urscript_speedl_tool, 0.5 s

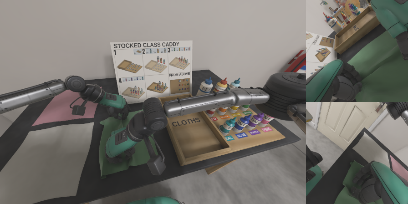R -89 385 121, 0 100 1, -97 0 -23, 9, tips 15 36 123, 21 59 124, 4 62 125, -12 61 122, -28 63 109. L -136 385 292, 1 100 1, -96 1 -27, 1, tips 16 -42 121, 21 -57 124, 4 -58 124, -12 -57 122, -28 -59 109. Base. Head -9 31. Camera 399, 2 69 72, 100 -3 0

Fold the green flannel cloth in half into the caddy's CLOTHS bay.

speedl(in_tool([0.000, 0.003, -0.002, -0.01, 0.00, 0.00]), a=5) # right
rq_move(237) # right
set_thumb([0.001, 0.007, 0.000]) # right
set_index([0.001, -0.005, -0.001]) # right
set_middle([0.000, -0.005, -0.003]) # right
set_ring([0.000, -0.005, 0.000]) # right
set_little([0.001, -0.005, 0.000]) # right
speedl(in_tool([0.000, 0.000, 0.000, 0.00, 0.00, 0.00]), a=5) # left
rq_move(236) # left
set_thumb([0.000, 0.008, 0.003]) # left
set_index([0.000, 0.000, 0.000]) # left
set_middle([0.000, 0.000, 0.000]) # left
set_ring([0.000, 0.005, 0.000]) # left
set_little([0.000, 0.002, 0.000]) # left
set_base([0.000, 0.000, 0.000])
set_head([0.00, 0.00])
